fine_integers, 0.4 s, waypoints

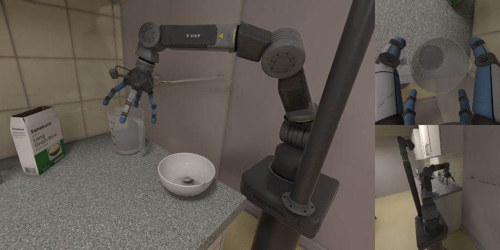R 439 456 1058, 22 26 -94, 76 -66 0, 150, tips 0 -85 147, 85 0 147, 0 86 147, -86 0 147. Camera -141 730 1253, 68 -64 -36, -67 -74 6
43948,45587,105786,-26933,-12285,-4669,15010,0,-8522,14652,8518,-17,14692,7,8558,14728,-8563,6,14699

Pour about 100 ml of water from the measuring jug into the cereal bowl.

44909,46876,102741,-26965,-12185,-4703,12912,0,-7124,15054,6639,-18,15174,7,6652,15209,-6600,5,15183
